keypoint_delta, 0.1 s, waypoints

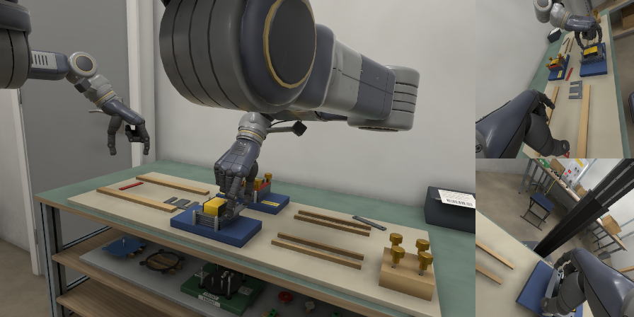R 14 250 623, -3 100 1, -47 0 -88, 43, tips 15 7 124, 16 85 126, 7 45 63, -10 43 55, -22 42 51. L -284 184 821, 0 100 0, -98 0 -21, 46, tips 15 -5 125, 15 -88 125, 6 -44 74, -10 -40 66, -22 -39 60. Base. Camera 329, 1 23 97, 100 -4 0

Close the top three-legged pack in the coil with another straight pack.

R497501501494501487508501514t501521498i501479498m500499501r500500500l501499501 L500500500505500502496500500t500500500i500500500m500500500r500500500l501501500 B500500500
